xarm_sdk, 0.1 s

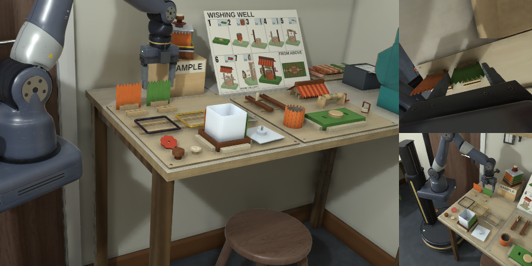R 513 -27 68, 1 2 -100, 92 -40 0, 78. Base. Camera -542 -953 507, 75 53 -39, 60 -79 7
arm.set_servo_cartesian([512.7, -27.0, 67.5, -179.9, -1.1, 66.7])
arm.set_gripper_position(602)
base.move(0.0, 0.0, 0.0)

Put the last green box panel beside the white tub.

arm.set_servo_cartesian([512.7, -27.6, 83.4, -180.0, -1.3, 66.7])
arm.set_gripper_position(532)
